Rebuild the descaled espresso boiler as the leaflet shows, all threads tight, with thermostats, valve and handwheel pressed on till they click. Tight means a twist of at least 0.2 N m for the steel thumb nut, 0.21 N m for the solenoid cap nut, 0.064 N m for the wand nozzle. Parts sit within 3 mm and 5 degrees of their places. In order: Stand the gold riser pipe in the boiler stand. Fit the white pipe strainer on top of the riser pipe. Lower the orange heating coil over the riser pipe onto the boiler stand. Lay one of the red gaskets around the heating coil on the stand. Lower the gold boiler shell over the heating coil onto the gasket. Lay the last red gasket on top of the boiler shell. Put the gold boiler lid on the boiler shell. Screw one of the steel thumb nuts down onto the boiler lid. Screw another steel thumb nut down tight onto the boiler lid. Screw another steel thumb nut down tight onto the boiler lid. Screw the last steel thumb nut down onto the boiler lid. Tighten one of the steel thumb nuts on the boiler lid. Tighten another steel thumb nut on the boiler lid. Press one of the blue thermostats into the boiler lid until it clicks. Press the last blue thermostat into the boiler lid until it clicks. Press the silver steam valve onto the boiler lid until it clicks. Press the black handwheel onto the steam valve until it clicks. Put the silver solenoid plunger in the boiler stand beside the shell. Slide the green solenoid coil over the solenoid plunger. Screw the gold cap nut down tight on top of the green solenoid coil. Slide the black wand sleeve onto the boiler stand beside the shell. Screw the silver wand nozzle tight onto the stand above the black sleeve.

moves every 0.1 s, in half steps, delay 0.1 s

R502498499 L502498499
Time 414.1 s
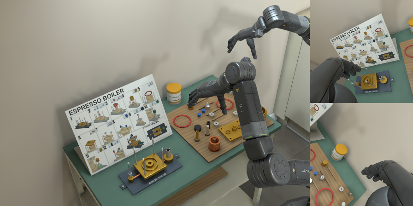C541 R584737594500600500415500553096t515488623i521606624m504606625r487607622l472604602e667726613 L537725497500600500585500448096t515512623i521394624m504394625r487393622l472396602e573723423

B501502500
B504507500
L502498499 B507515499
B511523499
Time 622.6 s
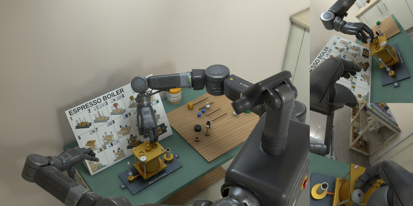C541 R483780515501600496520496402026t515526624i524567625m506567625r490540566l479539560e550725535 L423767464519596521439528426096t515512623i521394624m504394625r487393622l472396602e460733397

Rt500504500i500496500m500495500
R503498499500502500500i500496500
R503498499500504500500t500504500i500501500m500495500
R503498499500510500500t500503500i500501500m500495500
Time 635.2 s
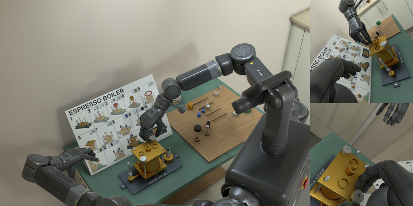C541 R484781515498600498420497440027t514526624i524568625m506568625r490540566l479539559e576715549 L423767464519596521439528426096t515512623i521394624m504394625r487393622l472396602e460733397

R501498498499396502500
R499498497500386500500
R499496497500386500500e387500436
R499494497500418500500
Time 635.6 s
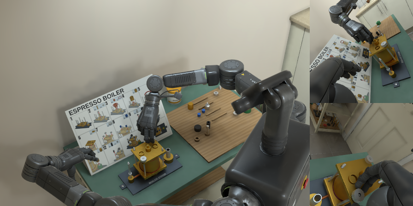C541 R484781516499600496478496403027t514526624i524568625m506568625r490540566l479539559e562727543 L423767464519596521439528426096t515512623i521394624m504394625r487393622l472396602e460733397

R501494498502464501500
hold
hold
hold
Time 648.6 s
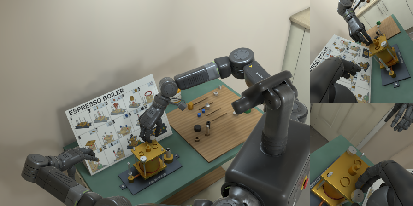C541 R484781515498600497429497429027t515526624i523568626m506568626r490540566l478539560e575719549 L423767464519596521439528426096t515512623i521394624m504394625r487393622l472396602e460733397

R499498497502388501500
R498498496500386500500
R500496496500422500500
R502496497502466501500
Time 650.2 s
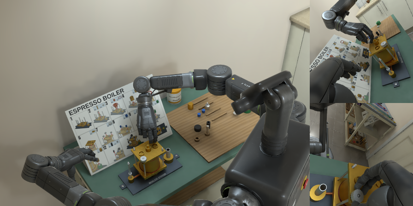C541 R483781515501600496511496401019t515529625i524564626m506562626r490540566l478539560e552726537 L423767464519596521439528426096t515512623i521394624m504394625r487393622l472396602e460733397

R503498502500550500500t501515496i499489498m500494497r500500497
R504498500500586500500t502517495i498488497m500492497r500500497l501500497e582498549
R504498500502610501500r500500497l501500497
R504498500501616503500t504516495r500500497e594470544
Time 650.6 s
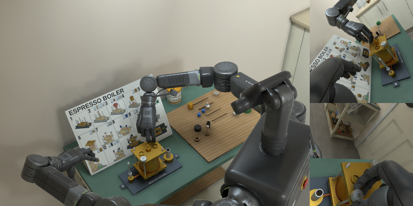C541 R483781515500600497478497402016t513531624i525562626m506561625r490540564l479540558e562726542 L422767464519596521439528426096t515512623i521394624m504394625r487393622l472396602e460733397

R504498500499600502500r500500497l500500498
R505498499499584502500r500500497l500500498e547454518
R504498498500572500500
R504498498500568500500t505516495r500501497l500501498
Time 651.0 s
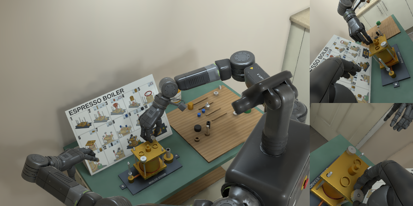C541 R484781515498600498420497440016t513531624i525562626m506561625r490540560l479540554e577719549 L423767464519596521439528426096t515512623i521394624m504394625r487393622l472396602e460733397

R505498496500566500500e506480501
R505498496500564500500
R503500495500564500500t505516495i497489496r499501499l500501498
R503500495502574501500
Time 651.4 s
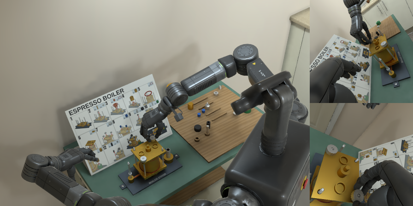C541 R484781515497600499401497483016t513531624i525562626m506561625r491541557l479540553e579714550 L422767464519596521439528426096t515512623i521394624m504394625r487393622l472396602e459733397

R502498497502584501500
R500498496500596500500t506516495r500501499
R500498496500604500500
R498498495503612499500
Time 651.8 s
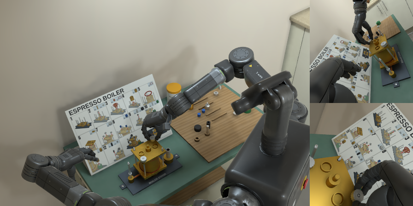C541 R484781515497600501408497539016t514531624i524563626m506561625r490542557l478541551e573717548 L423767464519596521439528426096t515512623i521394624m504394625r487393622l472396602e459733397

R498498495503614499500e397518446
R498498496501616498500
R498498496501616498500e404496434
R498500496501616498500e406464426
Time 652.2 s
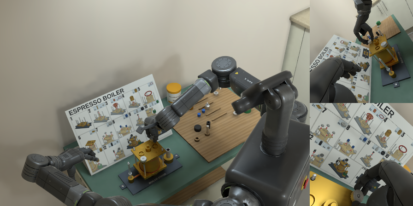C541 R484781515498600503465497593016t514530624i523562626m506560625r490542556l478541551e555721539 L423767464519596521439528426096t515512623i521394624m504394625r487393622l472396602e460733397

R498498496501616498500e416452425
R498498496501598498500e439468438
R499498497501556498500
R498498499500520500500
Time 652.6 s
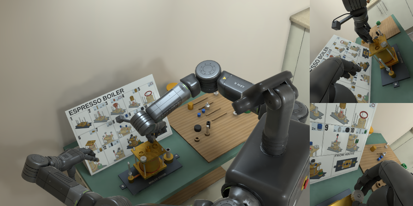C541 R484781515501600503540496591016t514531624i523562626m506561625r490542556l478541551e539714526 L423767464519596521439528426096t515512623i521394624m504394625r487393622l472396602e460733397

hold
hold
Rt505514496i499491497m500494497r500501500
R498498499500496500500t502506499i500496499m500498499
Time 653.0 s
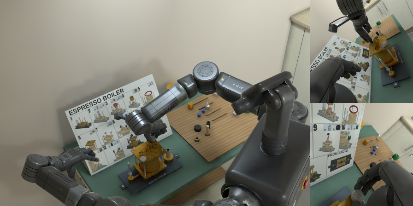C541 R484781515502600503548496587016t514531624i523562626m506561625r490542556l478541551e538714524 L423767464519596521439528426096t515512623i521394624m504394625r487393622l472396602e460733397

R498498499500484500500t500499500i500501500m500501500r500499500
R500498500500464500500m500501500r500499500e512482511
R501498498498430499500t501498500i499502500m500501500
R503498499498398499500t501498500i500502500m500502500
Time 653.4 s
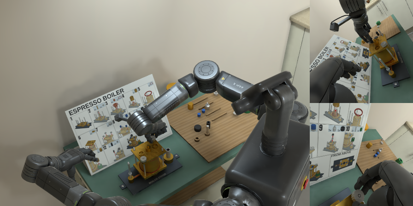C541 R483781515501600504538496592019t513529624i524564626m506563625r490542556l478541551e539713526 L422767464519596521439528426096t515512623i521394624m504394625r487393622l472396602e460733397

R504500500500380500500t501496500i500504500m500504500e567466556
R504498500499376502500m500505499r500498503l501498502
R505498499500378500500t501498500r500499506l500498505e593476562
R506498501500378500500m500502500r500499505l500499504
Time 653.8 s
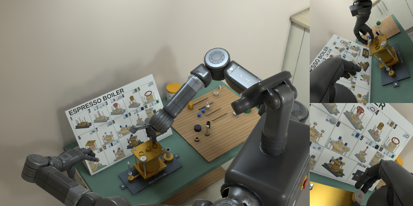C541 R483781515499600503462497592026t515527624i524568626m506567625r490541557l479541551e552706536 L422767464519596521439528426096t515512623i521394624m504394625r487393622l472396602e460733397

R504498500500382500500l500499503e593488546
R503498502499388502500i500500499r500500502l500501503
R501498503499410502500r500500502l500500503
R501500503499436502500r500500502l501500503e525482505
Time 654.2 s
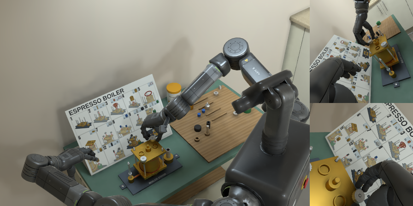C541 R484781515497600502405497532029t515525624i524568626m506569625r490540562l478539556e570703546 L423767464519596521439528426096t515512623i521394624m504394625r487393622l472396602e460732397

R499496502500452500500r500500502l500500502
R500498500498454499500r500500502l500500501e498468492
R500496500498456499500r500500502l500500501
R502496501499454502500e505506503
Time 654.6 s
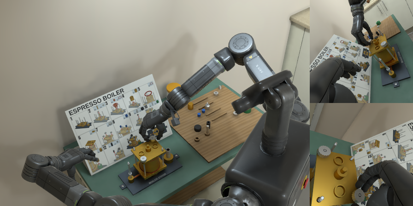C541 R484782515497600500400497492029t515525624i524568625m506569625r490540565l478539559e574698546 L423767464519596521439528426096t515512623i521394624m504394625r487393622l472396602e460733397

R500496500501454503500e513552517
R502500501500452500500e520576521
R502500501500452500500e508582514
R503498499500452500500e501580507
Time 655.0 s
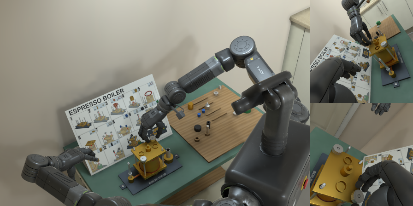C541 R483781515497600499408497461029t515525624i524568625m506569625r490540566l478539560e576705548 L423767464519596521439528426096t515512623i521394624m504394625r487393622l472396602e460733397

R503498499500444500500
R501498498500430500500
R499498497499414502500
R498498499501402503500
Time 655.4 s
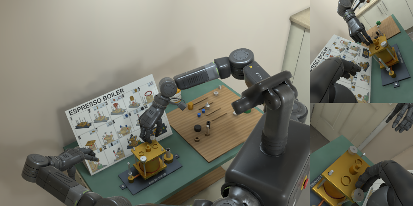C541 R484781516498600497431497428029t515525624i524568625m506569625r490540566l478539560e574719548 L423767464519596521439528426096t515512623i521394624m504394625r487393622l472396602e460733397

R498500499502388501500e396520448
R499498497502380501500
R500498496500376500500
R502496497501406498500
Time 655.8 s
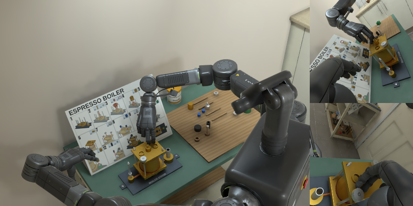C541 R483781516499600496499496400029t515525624i524568625m506569625r490540566l478539560e555724539 L423767464519596521439528426096t515512623i521394624m504394625r487393622l472396602e460733397

R502496497503452499500
hold
hold
hold
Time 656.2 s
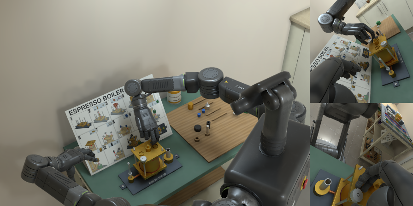C541 R483781515501600496541496409029t515525624i524568625m506569625r490540566l478539560e544725530 L422767464519596521439528426096t515512623i521394624m504394625r487393622l472396602e460733397

hold
hold
hold
R503500502
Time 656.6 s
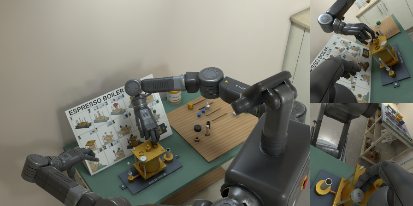C541 R483781515501600497541496409029t515525624i524568625m506569625r490540566l478539560e544725530 L422767464519596521439528426096t515512623i521394624m504394625r487393622l472396602e460733397

hold
hold
hold
R504496498t500502500i500498500m500497500
R506496497t500508500i500492500m500495500
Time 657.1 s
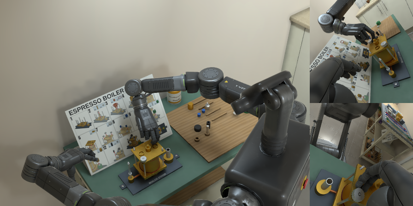C541 R483781516501600497541497409029t515525624i524568625m506569625r490540566l478539560e544725530 L422767464519596521439528426096t515512623i521394624m504394625r487393622l472396602e460733397

R505496499500502500500t500504500i500494500e502492501
R503498499500504500500t500504500m500495500
R503496499500508500500t500498500i500501500m500495500
R503498499500520500500t501507498i499496499m500497499
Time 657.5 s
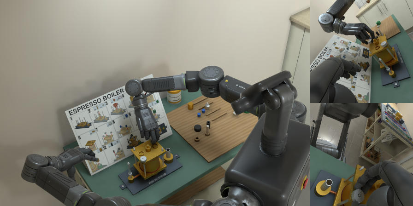C541 R483781515501600497540497408020t515529624i524563625m506564625r490540566l478539560e544724530 L422767464519596521439528426096t515512623i521394624m504394625r487393622l472396602e460733397

R503498502500558500500t503525491i498487496m500491495r500500497l501500498
R503498502500596500500t504535485i498483494m499486492e589502567
R506498501499618502500t505535485i498483494m499486493r500500497l501500497
R507496499499614502500t506536482i497480492m499484492r500500497l501500497e609486560
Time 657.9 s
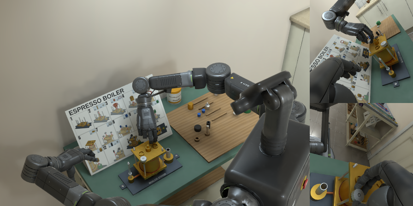C541 R483781515501600497503497400016t514532623i524562625m506561624r490540564l479539558e554724538 L422768464519596521439528426096t515512623i521394624m504394625r487393622l472396602e460733397

R505496499497572501500t508539479i495478490m500481490r500500497
R504496498497530501500r500500497l500500498
Rt509537481i496478491m499482490r500500497l500500498
Rt508536482i499479491m496483491l500500498
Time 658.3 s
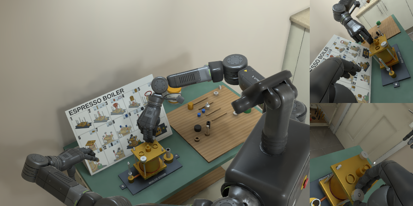C541 R483781515498600496451496413015t513532623i521563625m509562624r491540561l479539555e569722546 L422767464519596521439528426096t515512623i521394624m504394625r487393622l472396602e460733397

Rt507533484i499481492m497485492r500501497l500501498
R505496499502512501500t506530487i499482494m499487494l500501498
R504496498502534501500t506529487i499482493
R505496496500540500500t506528488i498483494r499501499l500501499
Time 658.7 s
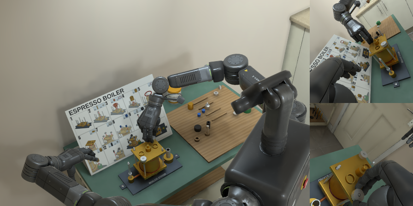C541 R483781516498600497448496415015t514532623i523563625m507561624r491541557l479540552e570722547 L422767464519596521439528426096t515512623i521394624m504394625r487393622l472396602e460733397

Rt506527489i497484494m499488494l500501499
R505496496500508500500t506526489i497485494r499501499
Rt506525490m499488495r500502499l500501499
hold
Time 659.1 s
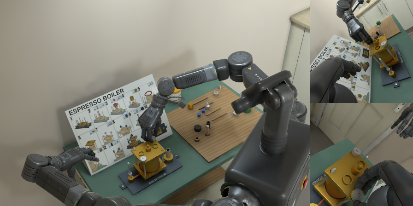C541 R484781516497600497433496426015t514532623i525563625m507562624r490542556l478541551e574721548 L422767464519596521439528426096t515512623i521394624m504394625r487393622l472396602e460733397

R505496496500502500500t507528488i497483494m499487494
R504496498500522500500e511484504
R505496496500542500500t507529487m499486493
R505496496500534500500i496482493
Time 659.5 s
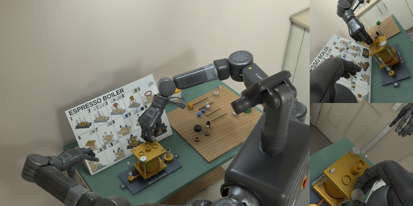C541 R484781516497600497429496430015t514532623i525563625m506562625r490543556l478542551e575719549 L422767464519596521439528426096t515512623i521394624m504394625r487393622l472396602e460733397

hold
hold
hold
R505496496500524500500t507531486i498481492
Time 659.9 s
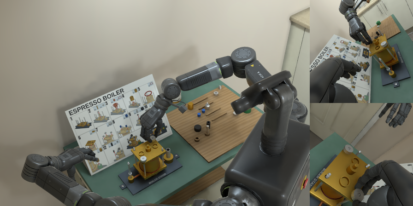C541 R484781516497600498419496442015t515532623i523563625m506561624r490543556l478542551e577717549 L422767464519596521439528426096t515512623i521394624m504394625r487393622l472396602e460733397

R505496496500544500500
R505496496500536500500
Rt506531486e497482498
Ri497480492
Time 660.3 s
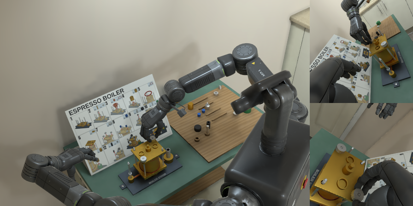C541 R484781516496600498409496459015t515533623i524563625m506561624r490543556l478542551e579713550 L422767464519596521439528426096t515512623i521394624m504394625r487393622l472396602e460733397

R503496495m499486493
hold
R503496495500512500500
R505496496501534498500e497488498
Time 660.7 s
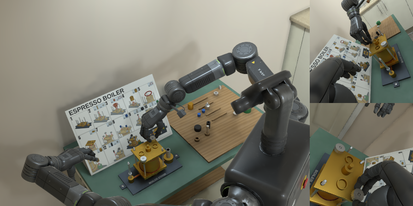C541 R484781516497600498408496460015t515533623i524563625m506561624r490543556l478542551e579711550 L422767464519596521439528426096t515512623i521394624m504394625r487393622l472396602e460733397

R503496495501540498500e500500500
R503496495500524500500
hold
R502496497502502501500
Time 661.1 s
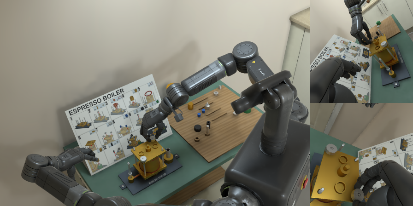C541 R484781516497600499402497480015t514533623i524563625m505561624r490543556l478542551e579711550 L422767464519596521439528426096t515512623i521394624m504394625r487393622l472396602e460733397

hold
R503496495
hold
R502496497500502500500
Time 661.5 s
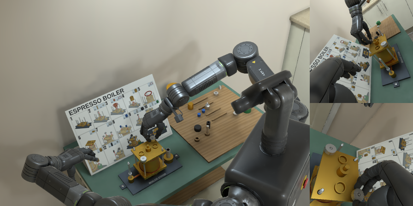C541 R484781516496600499402496481015t514533623i525563625m505561624r490543556l478542551e579711550 L422767464519596521439528426096t515512623i521394624m504394625r487393622l472396602e460733397

R503498495501520498500
R503498495501540498500
R503496495500536500500
hold
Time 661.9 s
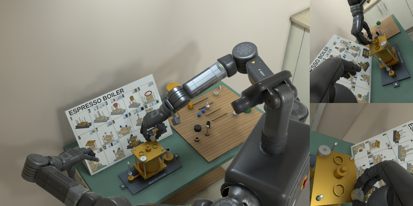C541 R484781516497600500400497499015t514533623i525563625m505561624r490543556l478542551e578711550 L423767464519596521439528426096t515512623i521394624m504394625r487393622l472396602e460733397

hold
Rm500487494
hold
R503496495500512500500
R503496495500534500500
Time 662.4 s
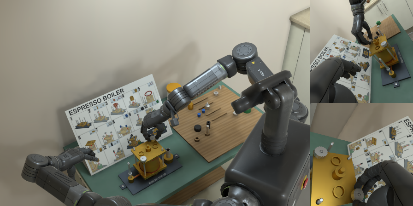C541 R484781516497600500400497503015t514533623i525563625m506561624r490543556l478542551e578712550 L422767464519596521439528426096t515512623i521394624m504394625r487393622l472396602e460733397

R503496495500542500500
R500496496502526501500
R500496496t507530487
hold
